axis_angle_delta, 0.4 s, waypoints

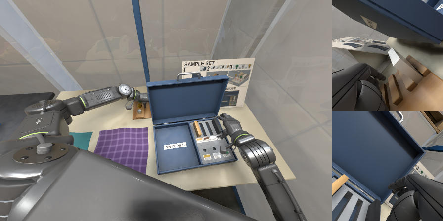R 447 -141 937, 37 12 -92, 87 31 39, 81, tips 13 -10 103, 18 89 104, 3 90 105, -11 90 102, -24 88 86. L 525 258 855, 24 -19 -95, -39 88 -28, 61, tips 13 11 103, 12 -89 104, 5 -37 62, -8 -34 55, -18 -32 50. Base. Head 19 53. Camera 123 24 1413, 56 19 -80, 33 -95 0

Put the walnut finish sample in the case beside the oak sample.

right position: 0.0 0.0 0.0; thumb: 0.0 0.0 0.0; ring: 0.0 0.0 0.0; little: 0.0 0.0 0.0
left position: -1.6 3.6 0.0; rotation: 0.88 0.42 0.23 0.1; gripper: 6.4; thumb: 0.0 0.2 -0.1; index: 0.0 0.0 0.0; middle: 0.0 0.0 -0.1; ring: 0.0 -0.1 -0.1; little: 0.0 0.0 0.0
base: 0.0 0.0 0.0
